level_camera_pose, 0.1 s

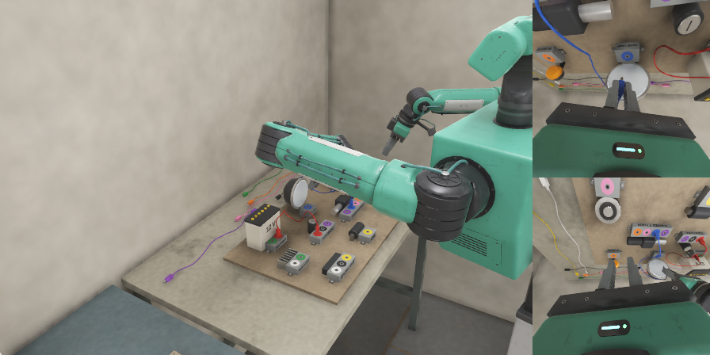R 386 677 1475, -43 89 15, -34 0 -94, 22. L 122 757 1394, -36 82 44, -78 -1 -62, 11. Base. Camera 1740, -3 46 89, 100 6 0
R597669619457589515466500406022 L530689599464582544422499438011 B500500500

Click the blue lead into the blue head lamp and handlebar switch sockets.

R597670619457589515466500406022 L529697598464582545422499438000
